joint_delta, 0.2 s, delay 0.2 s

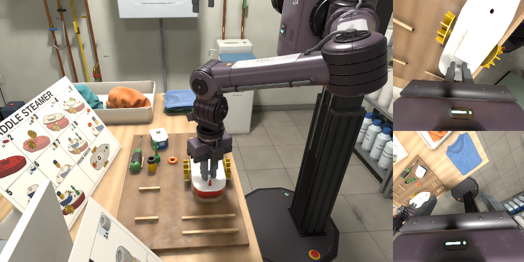R joints 164 28 -130 112 -73 58 -169, 396 -151 437, 0 0 -100, -53 -85 0, 110. L joints 90 68 -108 107 -73 -5 62, 421 332 81, 0 0 -100, -92 -40 0, 16. Torso joints 756. Base. Camera 498 950 615, -6 -84 -53, -100 7 0

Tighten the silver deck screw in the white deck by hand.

L500500500499500501499484 B500500500
